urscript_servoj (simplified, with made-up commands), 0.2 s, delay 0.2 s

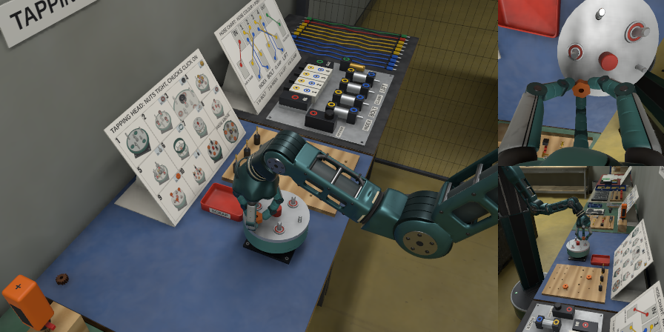R joints -41 20 88 -9 -69 -167, 454 299 106, 0 0 -100, -89 -46 0, 24, tips 0 -20 152, 18 11 152, -17 10 152. Torso joints 827. Base. Camera -139 527 846, 69 -25 -68, -34 -94 -1
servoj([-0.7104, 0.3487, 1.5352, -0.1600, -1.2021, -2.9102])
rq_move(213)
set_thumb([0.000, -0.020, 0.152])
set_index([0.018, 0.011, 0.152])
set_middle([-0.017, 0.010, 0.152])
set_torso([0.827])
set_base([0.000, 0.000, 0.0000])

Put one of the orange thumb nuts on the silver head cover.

servoj([-0.7111, 0.3451, 1.5100, -0.1627, -1.1729, -2.9042])
rq_move(240)
set_thumb([0.000, -0.011, 0.149])
set_index([0.007, 0.005, 0.147])
set_middle([-0.006, 0.003, 0.146])
set_base([0.000, 0.000, -0.0004])
